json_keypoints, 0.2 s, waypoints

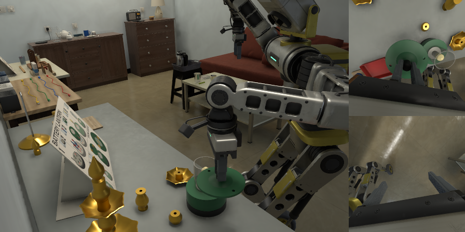R 160 -554 275, 0 0 -100, 0 -100 0, 110. L 353 477 207, 0 0 -100, 11 -99 0, 21. Base. Camera 411 1043 614, 7 -91 -41, -100 -6 -6
{"right": {"points": [159.6, -553.4, 395.2, 159.8, -488.6, 275.2, 159.9, -618.6, 275.3]}, "left": {"points": [353.1, 477.3, 326.5, 355.7, 457.1, 206.5, 351.3, 497.4, 206.5]}, "base": [0.0, 0.0, 0.000]}

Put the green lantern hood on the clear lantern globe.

{"right": {"points": [159.7, -553.6, 395.1, 159.9, -488.7, 275.0, 159.9, -618.7, 275.1]}, "left": {"points": [362.5, 441.9, 323.4, 364.0, 431.8, 203.4, 361.9, 451.9, 203.4]}, "base": [0.1, -0.1, 0.000]}
